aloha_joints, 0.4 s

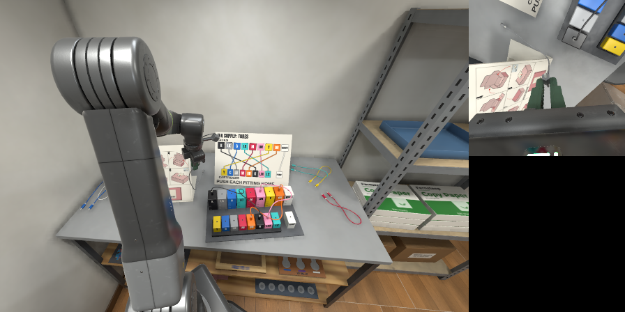R joints 30 30 90 9 50 62, 472 -278 267, 22 1 -98, -97 12 -21, 10. Torso joints 538. Base. Head -38 39. Camera -101 -54 791, 62 -48 -62, -61 -79 0
[0.516, 0.520, 1.569, 0.155, 0.873, 1.086, 0.09, 0.538, 0.000, 0.000, 0.000, -0.656, 0.672]

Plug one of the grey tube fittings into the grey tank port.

[0.352, 0.497, 1.751, -0.124, 0.878, 0.709, 0.00, 0.538, 0.000, 0.000, 0.000, -0.656, 0.672]
